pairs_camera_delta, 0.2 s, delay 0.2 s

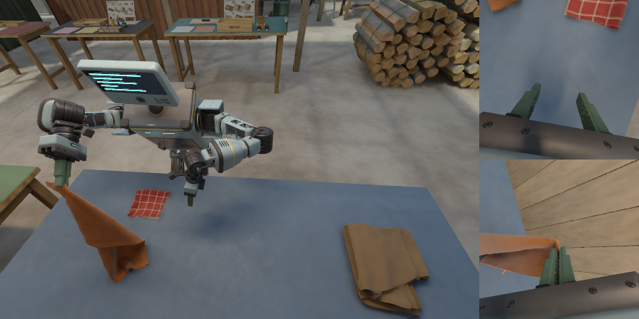R -489 64 598, 11 96 -25, -7 -24 -97, 3. L -203 163 943, -18 73 65, 10 -65 76, 61. Base. Camera 1736, -4 -69 -72

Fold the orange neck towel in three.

R: position x=+1 y=+0 z=+0 rotation rx=-0.1 ry=+0.0 rz=+0.1 grip=+2 | L: position x=+1 y=+0 z=+0 rotation rx=+0.0 ry=-0.1 rz=+0.0 | base forward=-6 left=+58 turn_left=+0.1
